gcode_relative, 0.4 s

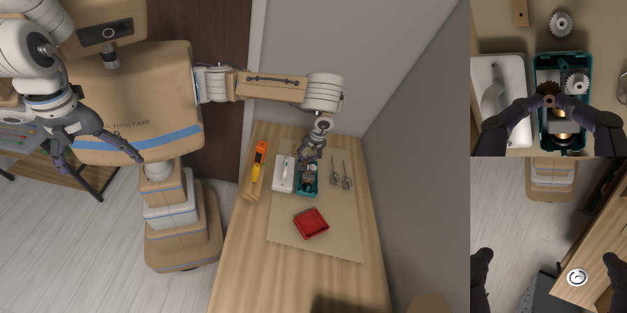R 284 -12 471, 0 0 -100, 0 100 0, 126, tips 0 -74 146, 0 74 147. L 104 645 97, 0 0 -100, 43 90 0, 11, tips 0 15 145, 0 -13 146. Base. Camera 600 197 838, -60 15 -78, 21 98 3

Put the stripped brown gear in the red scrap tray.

T1 G91 G1 X0.3 Y-0.1 Z-0.1
T2 G91 G1 X67.6 Y-17.8 Z21.0 A0.0 B0.0 C0.0 S0.0
